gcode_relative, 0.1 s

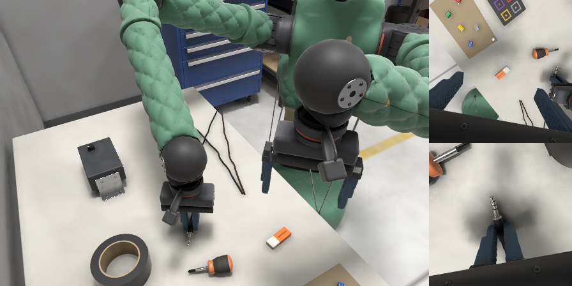R 876 -277 15, 0 -1 -100, 22 -98 1, 11. L 916 -52 241, 0 0 -100, 0 -100 0, 110. Camera 1286 -86 640, -73 -23 -65, -28 96 -2

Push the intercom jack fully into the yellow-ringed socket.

T1 G91 G1 X-0.3 Y0.1 Z3.9 A0.0 B0.0 C0.0 S0.0
